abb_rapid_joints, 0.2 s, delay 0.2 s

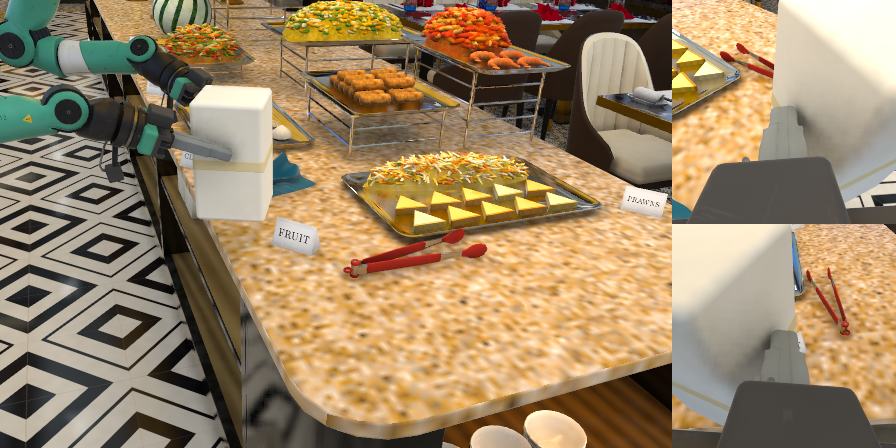R joints -30 -32 128 -8 -28 18, 294 -44 987, 83 42 -37, 38 -91 -16, 0. L joints 0 -35 129 43 -37 -37, 295 101 987, 83 -41 -37, -37 -91 17, 0. Torso joints 525. Base. Camera 519 -1010 1359, -3 89 -45, 100 6 5
T_ROB_R: MoveAbsJ [-30.5,-31.6,127.9,-7.5,-28.4,18.2], vmax, fine, tool0;
T_ROB_R: g_MoveTo 0.0;
T_ROB_L: MoveAbsJ [0.3,-34.6,129.4,43.0,-37.3,-36.7], vmax, fine, tool0;
T_ROB_L: g_MoveTo 0.0;
Set_torso [524.6];
Set_base [0.0,0.0,0.0];

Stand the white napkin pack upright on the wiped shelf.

T_ROB_R: MoveAbsJ [-30.5,-31.3,127.8,-6.4,-28.1,17.3], vmax, fine, tool0;
T_ROB_R: g_MoveTo 0.3;
T_ROB_L: MoveAbsJ [-0.2,-34.2,129.2,43.3,-37.4,-36.6], vmax, fine, tool0;
T_ROB_L: g_MoveTo 0.3;
Set_base [-16.0,-0.6,2.8];
